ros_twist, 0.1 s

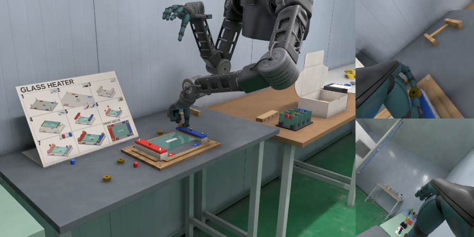R 420 42 449, 46 54 -70, 44 54 71, 96, tips 15 -12 123, 21 106 124, 4 106 125, -13 107 122. L 407 69 51, 0 1 -100, -42 91 1, 9, tips 17 -29 107, 23 -64 108, 6 -44 65, -10 -41 58. Base. Camera 746 1420 546, -22 -92 -31, -97 24 0

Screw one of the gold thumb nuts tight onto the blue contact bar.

right_twist: {linear: {x: 0.000, y: 0.000, z: 0.000}, angular: {x: 0.00, y: 0.00, z: 0.00}}
right_gripper: {position: 0.096}
right_thumb: {thumb_x: 0.000, thumb_y: 0.000, thumb_z: 0.000}
right_index: {index_x: 0.000, index_y: 0.000, index_z: 0.000}
right_middle: {middle_x: 0.000, middle_y: 0.000, middle_z: 0.000}
right_ring: {ring_x: 0.000, ring_y: 0.000, ring_z: 0.000}
left_twist: {linear: {x: 0.000, y: 0.000, z: 0.000}, angular: {x: 0.05, y: -0.02, z: -1.38}}
left_gripper: {position: 0.000}
left_thumb: {thumb_x: -0.001, thumb_y: 0.018, thumb_z: 0.012}
left_index: {index_x: -0.003, index_y: -0.009, index_z: 0.012}
left_middle: {middle_x: 0.000, middle_y: -0.010, middle_z: 0.001}
left_ring: {ring_x: 0.000, ring_y: 0.000, ring_z: 0.000}
cmd_vel: {linear: {x: 0.000, y: 0.000}, angular: {z: 0.00}}
